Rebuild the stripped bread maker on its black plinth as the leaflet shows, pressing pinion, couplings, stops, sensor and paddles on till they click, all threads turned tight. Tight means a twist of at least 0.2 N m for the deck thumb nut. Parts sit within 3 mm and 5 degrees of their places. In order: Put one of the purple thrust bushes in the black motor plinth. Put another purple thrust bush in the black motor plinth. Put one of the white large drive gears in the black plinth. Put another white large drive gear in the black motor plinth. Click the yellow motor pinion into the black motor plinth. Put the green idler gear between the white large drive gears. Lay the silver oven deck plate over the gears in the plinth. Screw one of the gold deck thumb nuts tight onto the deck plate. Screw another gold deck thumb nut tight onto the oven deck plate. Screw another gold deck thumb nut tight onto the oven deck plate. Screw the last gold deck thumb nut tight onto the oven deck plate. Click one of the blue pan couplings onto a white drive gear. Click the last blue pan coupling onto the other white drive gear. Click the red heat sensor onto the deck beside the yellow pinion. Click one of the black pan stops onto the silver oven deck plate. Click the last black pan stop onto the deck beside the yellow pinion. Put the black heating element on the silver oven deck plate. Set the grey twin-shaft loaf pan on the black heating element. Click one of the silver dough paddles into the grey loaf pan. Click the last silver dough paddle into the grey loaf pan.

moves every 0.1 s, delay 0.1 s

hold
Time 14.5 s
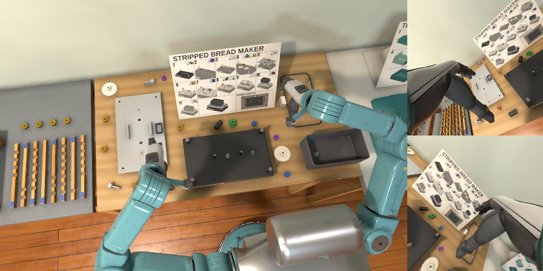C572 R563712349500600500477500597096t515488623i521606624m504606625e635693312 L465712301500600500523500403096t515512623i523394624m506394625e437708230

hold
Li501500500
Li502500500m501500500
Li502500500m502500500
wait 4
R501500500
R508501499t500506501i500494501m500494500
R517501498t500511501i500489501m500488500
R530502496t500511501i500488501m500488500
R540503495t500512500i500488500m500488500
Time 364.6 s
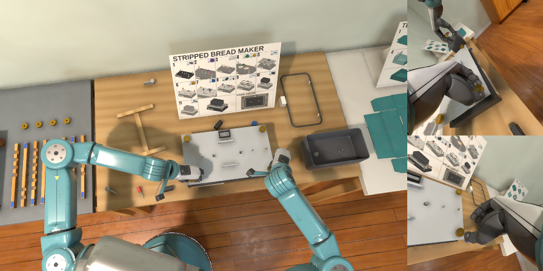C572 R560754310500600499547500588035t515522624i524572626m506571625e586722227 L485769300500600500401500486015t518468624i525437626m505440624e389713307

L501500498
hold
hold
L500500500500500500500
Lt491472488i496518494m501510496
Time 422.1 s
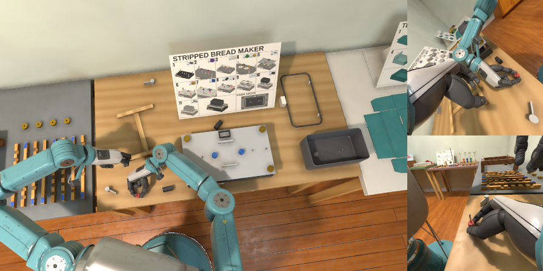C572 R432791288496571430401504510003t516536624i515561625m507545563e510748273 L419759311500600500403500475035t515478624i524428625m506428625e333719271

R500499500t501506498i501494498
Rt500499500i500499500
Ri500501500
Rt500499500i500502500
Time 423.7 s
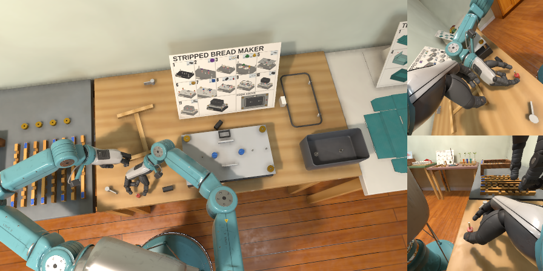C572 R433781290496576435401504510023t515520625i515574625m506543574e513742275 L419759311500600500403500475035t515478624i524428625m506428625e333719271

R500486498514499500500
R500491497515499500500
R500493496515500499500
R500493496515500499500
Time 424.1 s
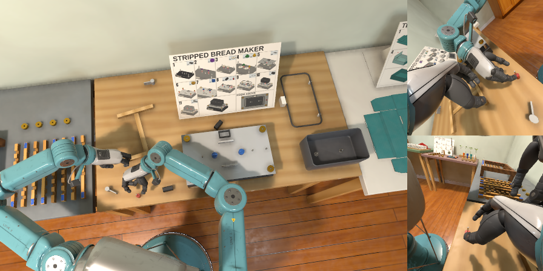C572 R433777289498588453401503510023t515520625i515574625m506543574e519736276 L419759311500600500403500475035t515478624i524428625m506428625e333719271

R500492496515500500500e513482502
R500492496515500500500
R500493496514499500500
R500493496514499499500
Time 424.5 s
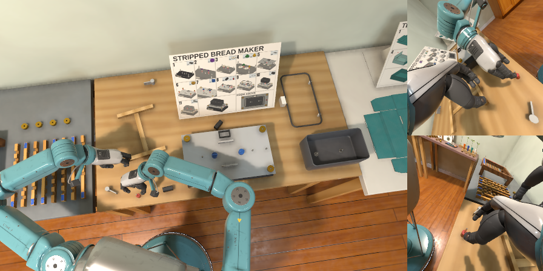C572 R433774288498596473401501510023t515520625i515574625m506543574e525729276 L419759311500600500403500475035t515478624i524428625m506428625e333719271

R499493496515500499500
R499493496515500500500
R500494496513500500500
R500495497510500499500
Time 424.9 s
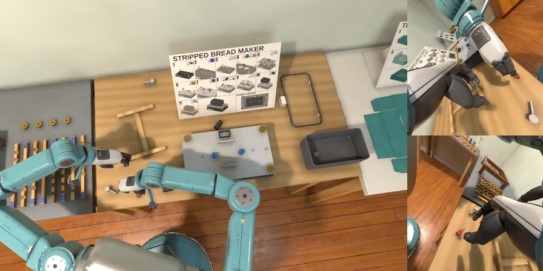C572 R432772287499600494401500510023t515520625i515574625m506543574e527722276 L419759311500600500403500475035t515478624i524428625m506428625e333719271

R500497498507500499500
hold
hold
hold
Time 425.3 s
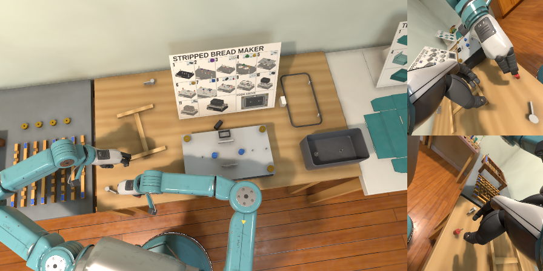C572 R432771287500600500401500510023t515520625i515574625m506543574e527719276 L419759311500600500403500475035t515478624i524428625m506428625e333719271

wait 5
Rt500495501i501506502m500500507
Rt500485502i502516502m499507527
Rt500474500i505525500m498533545
Rt500474497i504524497m499555541
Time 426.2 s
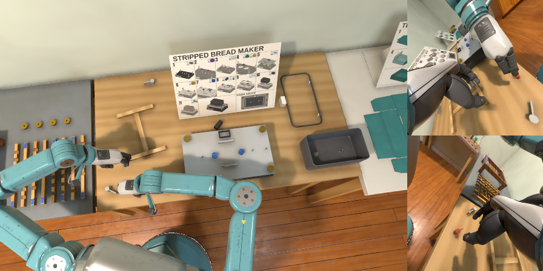C572 R432771287500600500401500510040t515510626i517585628m505545593e527719276 L419759311500600500403500475035t515478624i524428625m506428625e333719271

Rt500482496i503516496m501550522
R500499500t500491498i504507498m502534505
hold
Rm501507500
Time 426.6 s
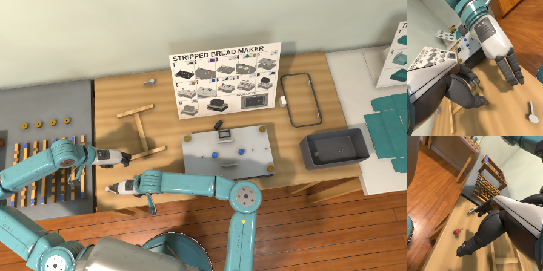C572 R432771287500600500401500510096t515488623i522603625m506602625e527719276 L419759311500600500403500475035t515478624i524428625m506428625e333719271

hold
R500503500t500504501i501495501m500495500 L497500501500499500500
R499510499t500509501i500489501m500488500e499502500 L490500502500497500500
R498516499t500514501i500488500m500488500e499505500 L479500505500493500500
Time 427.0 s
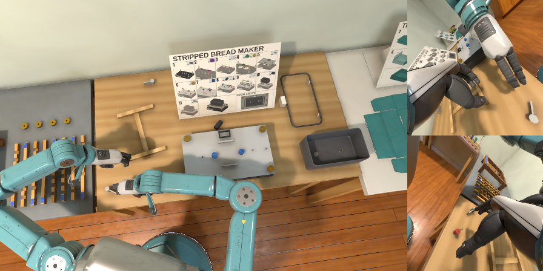C572 R432771287500600500401500510096t515490624i524602625m507603625e527720276 L418759311500600500403500474035t515478624i524428625m506428625e332719270

R498518499501499501500t500514501i500489500m500488500e500509500 L466500509500488500500
R499516499t500512500i500489500m500488500 L456500511500485500500
R500509499500500500500t500512500i500488500m500488500 L451500512500483500500
Rt500512500i500489500m500488500 L449500512500483500500
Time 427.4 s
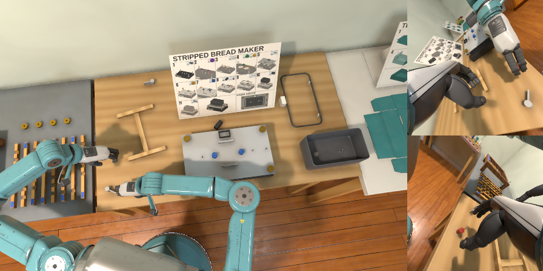C572 R432778287500600501400500509065t515506625i524586626m507587625e527723276 L403759315500600500410500457035t515478624i524428625m506428625e327722257

R500500500t500511500i500488500m500488500 L451500512500483501500
Rt500510500i500488500m500488500 L457500511500485501500
Rt500509500i500495500m500495500 L468500509500489501500
Rt500503500i500495500m500495500 L480500505500493500500
